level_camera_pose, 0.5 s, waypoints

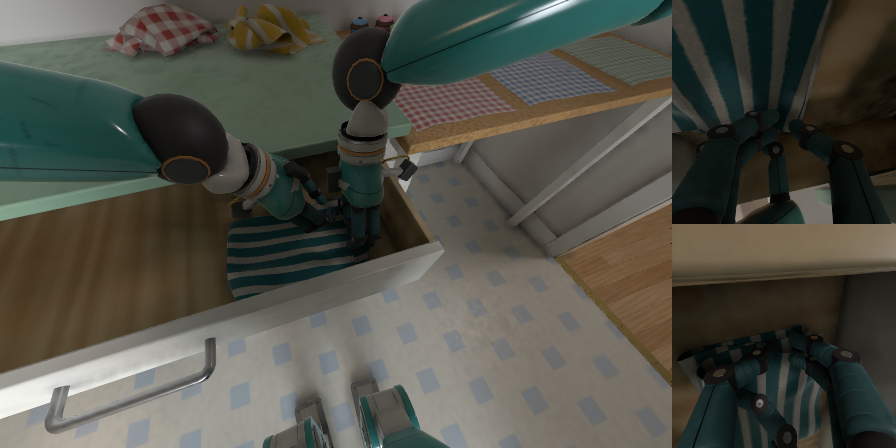R 32 336 193, 0 97 -25, 29 -24 -93, 9, tips 0 -14 145, 12 13 146, -12 12 146. L -25 317 243, 46 82 33, -28 -22 93, 10, tips 0 14 145, 12 -13 147, -12 -13 146. Base. Head -17 57. Camera 1031, 0 84 54, 100 0 0
R508584298500597475529476407009t500500500i500500500m500500500 L494579311546582533472478593010t500500500i500500500m500500500 B500500500 E500500

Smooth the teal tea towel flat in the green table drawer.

R508585298500597475529476407017t500493503i500501500 L494580305i500500499 E500499
